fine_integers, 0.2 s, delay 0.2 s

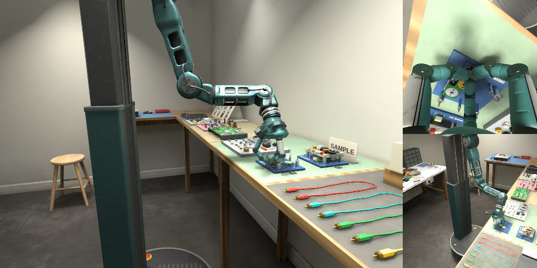R 440 -113 11, 0 -2 -100, -20 98 -2, 7, tips 0 -10 134, 11 7 136, -11 7 136. Base. Camera 154 -867 277, 5 98 -20, 100 -6 -2
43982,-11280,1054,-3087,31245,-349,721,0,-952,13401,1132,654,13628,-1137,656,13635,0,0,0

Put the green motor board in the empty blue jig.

44001,-11311,286,-3085,31243,-350,0,0,-792,13325,133,254,12927,-138,257,12932,0,0,-3
